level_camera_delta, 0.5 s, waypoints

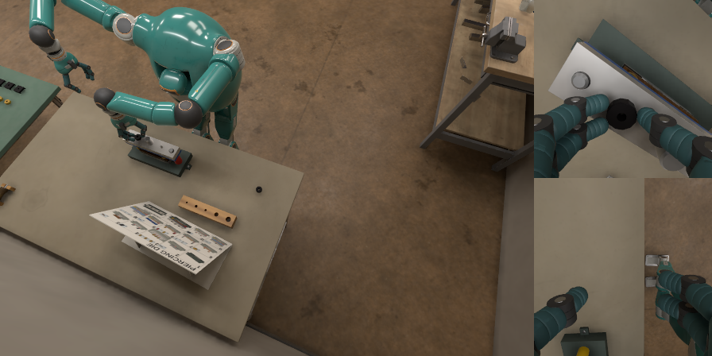R -824 915 861, 0 100 0, 37 0 93, 62, tips 0 -40 145, 12 39 147, -12 39 147. L -574 980 631, 0 100 0, 98 0 20, 24, tips 0 21 146, 12 -20 147, -12 -20 146. Base. Camera 1983, -2 92 40, 100 2 0

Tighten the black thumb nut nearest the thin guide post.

R500500500500500500501t500500500i500500500m500500500 L499493500501369501505t500503500i500498500m500498500 B500500500
